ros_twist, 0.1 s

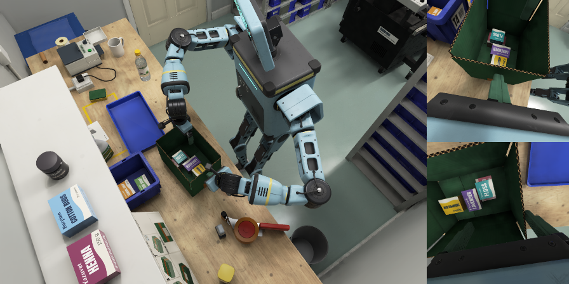R 449 32 190, 0 -1 -100, 27 -96 1, 110. L 421 268 169, 18 -62 -77, -96 -27 0, 0. Base. Camera 599 754 1398, -19 -45 -87, -91 42 -2

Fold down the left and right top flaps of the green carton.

right_twist: {linear: {x: -0.032, y: 0.153, z: -0.046}, angular: {x: 0.00, y: 0.00, z: 0.00}}
right_gripper: {position: 0.110}
left_twist: {linear: {x: 0.040, y: -0.151, z: -0.037}, angular: {x: 0.00, y: 0.00, z: 0.00}}
left_gripper: {position: 0.000}
cmd_vel: {linear: {x: 0.000, y: 0.000}, angular: {z: 0.00}}
